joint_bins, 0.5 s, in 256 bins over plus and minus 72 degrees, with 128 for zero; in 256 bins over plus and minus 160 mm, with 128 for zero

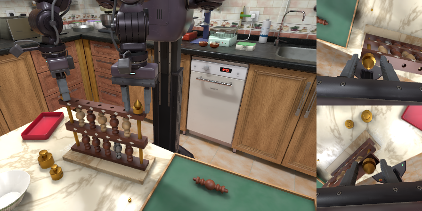R joints 119 21 -131 93 -59 25 -164, 527 -132 244, 0 0 -100, -60 -80 0, 46. L joints 107 26 -113 89 -75 15 162, 525 123 243, 0 0 -100, 16 -99 0, 46. Torso joints 801. Base. Camera 948 349 512, -82 -32 -48, -36 93 -1

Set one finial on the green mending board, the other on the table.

118 134 144 124 113 120 213 107 138 124 114 131 140 137 41 107 127 128 128 128
